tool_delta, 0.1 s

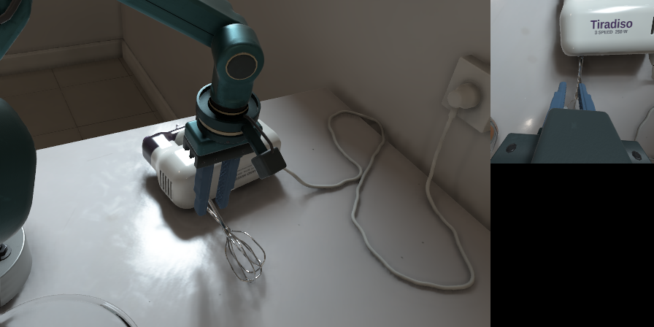R -5 462 471, -7 99 11, 86 1 50, 20. Camera 534, 6 64 77, 100 -9 0

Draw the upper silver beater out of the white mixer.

R498508498499508499500
